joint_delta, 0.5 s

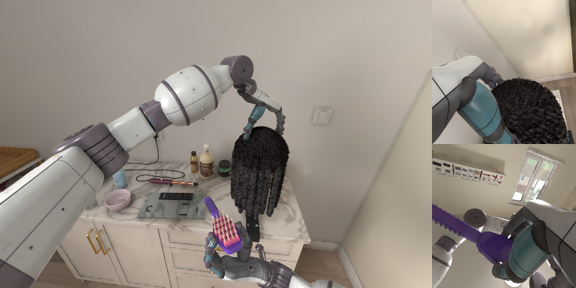R joints 38 41 -64 106 6 64 -110, 458 14 314, 17 26 95, -46 87 -16, 53, tips 20 19 153, 29 92 155, 6 93 155. L joints 97 18 -65 76 85 -74 -10, 784 -108 461, 1 -1 -100, -42 91 -1, 119, tips 21 14 150, 29 -127 154, 6 -130 154. Torso joints 544. Base. Head 6 29. Camera 149 9 750, 88 9 -48, 10 -100 0

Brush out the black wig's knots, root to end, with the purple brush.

R547559494569424417511485t506553483i500465489m501479494 L500497496492502494491488t499494501i500515504m500500500 B500500500
